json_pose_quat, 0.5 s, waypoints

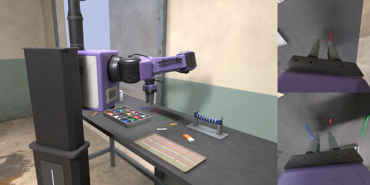R 496 -204 62, 1 0 -100, -60 -80 -1, 30. L 579 404 66, -1 0 -100, 85 53 -1, 30. Base. Camera -700 -559 434, 91 33 -24, 34 -94 0
{"right": {"position": [0.496, -0.204, 0.062], "rotation": [0.003, -0.948, 0.318, -0.004], "gripper": 0.030}, "left": {"position": [0.579, 0.404, 0.066], "rotation": [0.004, -0.483, -0.875, 0.001], "gripper": 0.030}, "base": [0.000, 0.000, 0.000]}

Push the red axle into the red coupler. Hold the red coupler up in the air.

{"right": {"position": [0.493, -0.239, 0.054], "rotation": [0.000, -0.935, 0.355, 0.001]}, "left": {"position": [0.594, 0.421, 0.053], "rotation": [0.003, -0.513, -0.858, -0.003]}}
